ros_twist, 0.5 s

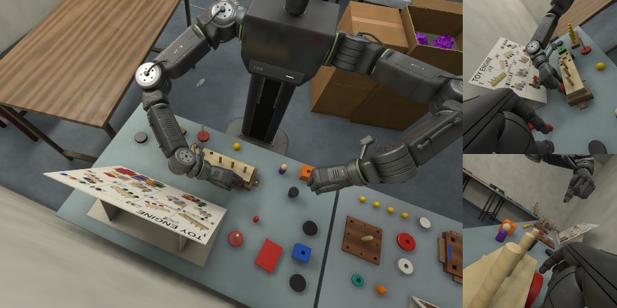R 497 -27 41, -18 43 -89, 8 90 42, 38, tips 13 5 105, 12 74 105, 5 36 62, -9 34 54, -18 33 49. L 494 194 205, -2 -3 -100, -31 95 -2, 4, tips 12 -26 104, 15 -47 107, 5 -37 59, -8 -35 52, -18 -33 46. Base. Camera 788 8 801, -45 -9 -89, -30 95 6

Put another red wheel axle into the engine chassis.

right_twist: {linear: {x: 0.011, y: -0.077, z: 0.077}, angular: {x: -0.11, y: -0.01, z: -0.11}}
right_gripper: {position: 0.038}
right_thumb: {thumb_x: 0.000, thumb_y: 0.000, thumb_z: 0.000}
right_index: {index_x: 0.000, index_y: 0.000, index_z: 0.000}
right_middle: {middle_x: 0.000, middle_y: 0.000, middle_z: 0.000}
right_ring: {ring_x: 0.000, ring_y: 0.000, ring_z: 0.000}
right_little: {little_x: -0.001, little_y: 0.000, little_z: 0.002}
left_twist: {linear: {x: -0.109, y: -0.167, z: -0.028}, angular: {x: -0.32, y: 0.27, z: 0.56}}
left_gripper: {position: 0.043}
left_thumb: {thumb_x: 0.002, thumb_y: 0.020, thumb_z: -0.003}
left_index: {index_x: -0.002, index_y: -0.020, index_z: -0.006}
left_middle: {middle_x: 0.000, middle_y: 0.000, middle_z: 0.003}
left_ring: {ring_x: 0.000, ring_y: 0.000, ring_z: 0.005}
left_little: {little_x: -0.001, little_y: 0.000, little_z: 0.002}
cmd_vel: {linear: {x: 0.000, y: 0.000}, angular: {z: 0.000}}
